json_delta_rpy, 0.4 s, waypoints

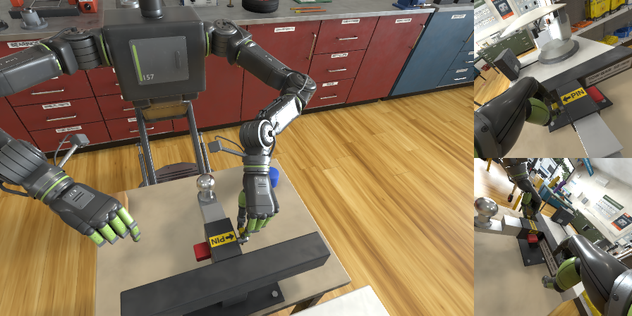R 596 -160 931, 21 23 -95, 62 72 31, 32, tips 15 14 124, 15 80 125, 6 43 74, -10 40 66, -21 39 59. L 637 89 883, 16 -29 -94, -99 0 -17, 2, tips 15 -35 124, 16 -59 126, 7 -45 63, -10 -43 56, -22 -42 51. Base. Camera 920 -50 1427, -66 26 -70, 32 95 5

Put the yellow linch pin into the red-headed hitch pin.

{"right": {"position": {"x": -0.1, "y": 0.1, "z": 0.0}, "thumb": {"thumb_x": -0.1, "thumb_y": 0.1, "thumb_z": 0.0}, "index": {"index_x": 0.0, "index_y": 0.0, "index_z": 0.1}, "middle": {"middle_x": 0.2, "middle_y": 0.0, "middle_z": 0.7}, "ring": {"ring_x": 0.0, "ring_y": 0.0, "ring_z": 0.1}, "little": {"little_x": 0.3, "little_y": -0.8, "little_z": 0.1}}, "left": {"position": {"x": 3.1, "y": 0.3, "z": -10.9}, "rotation": {"roll": 0.0, "pitch": 3.1, "yaw": 0.0}, "grip": 0.00, "thumb": {"thumb_x": 1.7, "thumb_y": -13.6, "thumb_z": -4.9}, "index": {"index_x": 3.0, "index_y": 13.8, "index_z": -4.9}, "middle": {"middle_x": -0.1, "middle_y": 0.6, "middle_z": 0.6}, "ring": {"ring_x": -0.1, "ring_y": 0.6, "ring_z": 0.2}, "little": {"little_x": 0.4, "little_y": 0.0, "little_z": 0.0}}, "base": {"forward": 0.0, "left": 0.1, "turn_left": 0.0}}
